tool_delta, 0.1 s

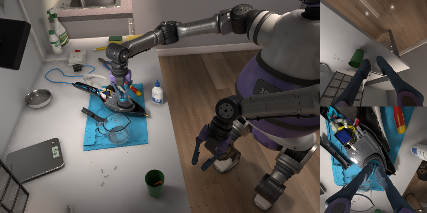R -173 687 799, -2 100 -1, 100 2 3, 5. L 120 650 422, -34 91 -25, 85 19 -49, 17. Camera 800, -1 69 72, 100 1 0

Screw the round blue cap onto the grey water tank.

R500500500500500500495 L500500501
